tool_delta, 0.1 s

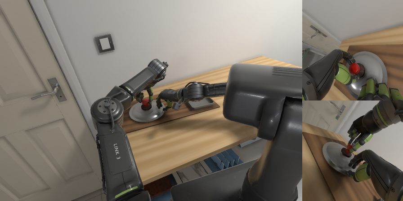R -11 494 677, -31 91 29, -69 -42 58, 11, tips 16 34 124, 24 60 126, 6 60 126, -10 40 66, -21 39 60. L -94 454 697, 0 100 0, 85 0 -53, 41, tips 14 -18 124, 24 -75 125, 6 -74 125, -10 -40 60, -22 -40 54. Base. Camera 531, -8 55 83, 99 14 0

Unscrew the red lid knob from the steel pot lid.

R501496507501500500514t500486503i499500500m500500500r500500500l500500500 L500500500499501553506t501503500i500497500m500497500r500499504l501501503
